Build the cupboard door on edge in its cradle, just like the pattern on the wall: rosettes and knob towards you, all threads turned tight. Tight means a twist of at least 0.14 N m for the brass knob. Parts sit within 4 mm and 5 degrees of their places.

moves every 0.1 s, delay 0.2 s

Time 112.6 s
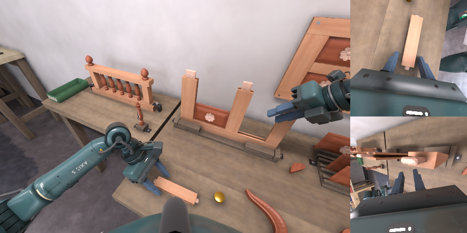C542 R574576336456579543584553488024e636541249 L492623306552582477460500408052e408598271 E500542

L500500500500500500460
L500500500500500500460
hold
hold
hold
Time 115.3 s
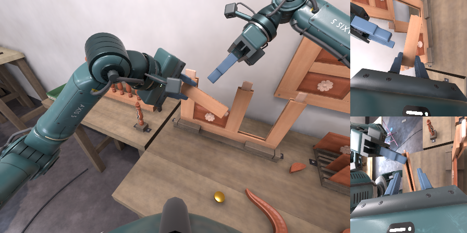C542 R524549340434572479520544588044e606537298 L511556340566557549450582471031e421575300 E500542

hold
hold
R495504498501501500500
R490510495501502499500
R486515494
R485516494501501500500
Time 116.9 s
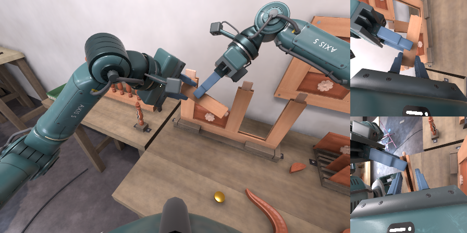C542 R516558337434573482523542588026e606541299 L511556340566557549450582471031e421575300 E500542

hold
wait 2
L500500501500499500520
hold
L501500500500500500500
hold
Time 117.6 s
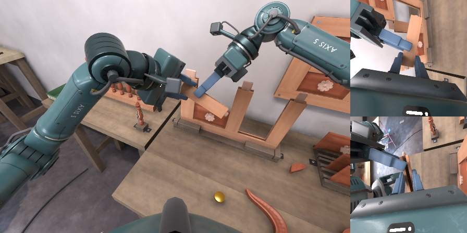C542 R516558337434573482523542588019e606541299 L510556340565557549450582471039e421575300 E500542

hold
hold
L496497497
L490492493
L482486488
L476482485499499500500
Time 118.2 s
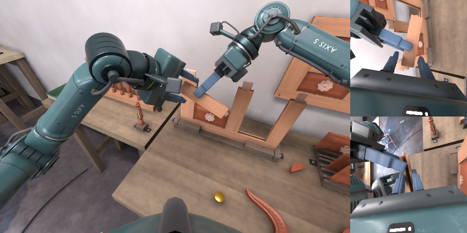C542 R516558337434573482523542588019e606541299 L510555339566557549450582471051e420575300 E500542

L468483486495495497500
L458489491488489493500
R502498504501500498500 L448495498482484490500e473505482
R505496511503501495500 L442500502477479487500
R510493522505502490500 L440503504474476485500
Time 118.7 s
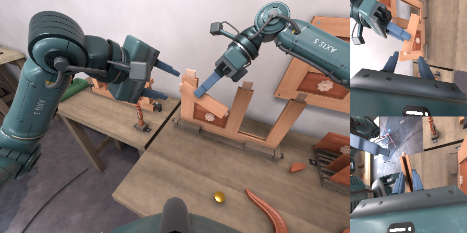C542 R516558337434573482523542588019e605540299 L493548333564558550459581458051e408573295 E500542

R516490532508503485500 L441506505474475485500
R521487542511504480500e479467510 L445507505474474485500
R524484548513505477500 L450508504474474486500
R525484548513505478500 L453509504475474486500e484505479
R522488542511504480500 L457511503476474486500e485504479
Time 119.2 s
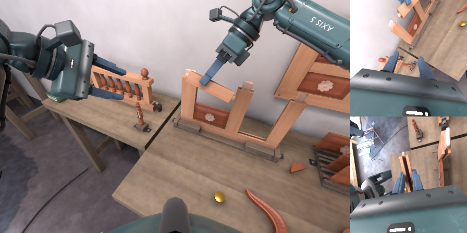C542 R524553352453588496535523591019e596528303 L464550334559564549507557418051e394576281 E500542

R516497531508503485500 L461513503476473485500e478497474
R508508516 L465514503477472486500e479495475
R503513505502500498500 L469515502477472486500e486498479
L474516502478472486500e492503483
L478518501478471486500
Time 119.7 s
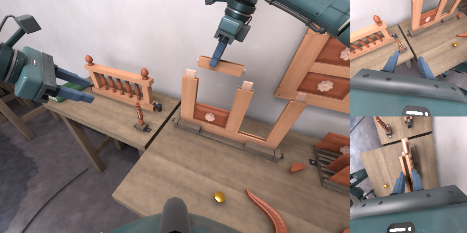C542 R532551368476597511543501590019e589522306 L443556335554570548557512419051e386576269 E500542

L481520501479471486500
L485521501479470486500
L489523501479470487500
L492523500480471487500e503510492
L494523500482472487500
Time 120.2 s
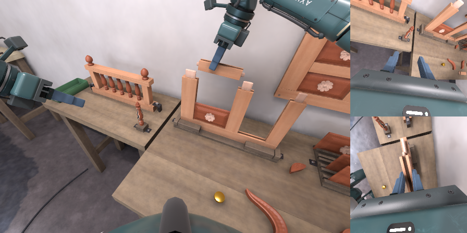C542 R532552368476596511543500590019e589522306 L433566336548575546587468462051e384579262 E500542

L496520500485475489500
L498515500488481492500
L499509500492489496500
L500504500
hold
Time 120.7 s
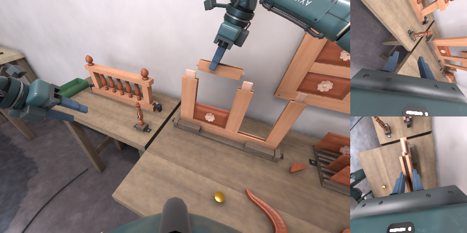C542 R532552368476596511543500590019e589522306 L430576336543578544584447511051e385583259 E500542

hold
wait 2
R501499500
R501499500501500500500
R501503500
R500508500
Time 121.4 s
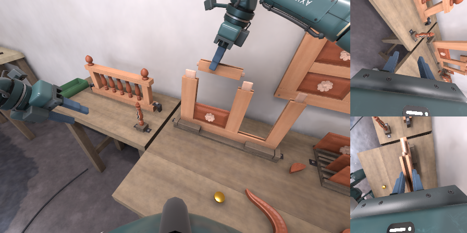C542 R532552368476596512543500590019e589522305 L430577336543579544584447513051e385583260 E500542

R500512500
R500512500
R500512500
R500511500
R500509500
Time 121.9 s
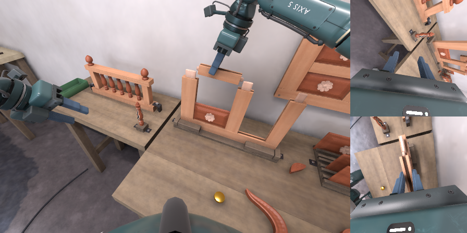C542 R532557368476596512543499590019e591525305 L430577336543579544584447513051e385583260 E500542

R501507500
R502505499
R503502498
R502501499
R500503499
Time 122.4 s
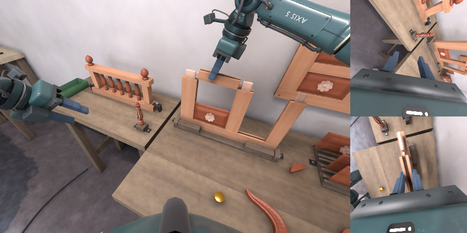C542 R533561368476596512543499590019e592527305 L430577336543579544584447513051e385583260 E500542

R500504500
R500504500499500499500
R500505500499500498500
R499508500499500497500
R499509500499500497500
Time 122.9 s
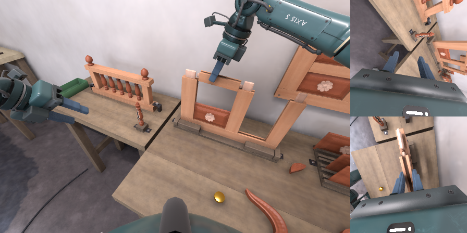C542 R533562368477597511543500590019e592527305 L430577336543579544584447513051e385583260 E500542

R499508501499500498500
hold
hold
hold
hold
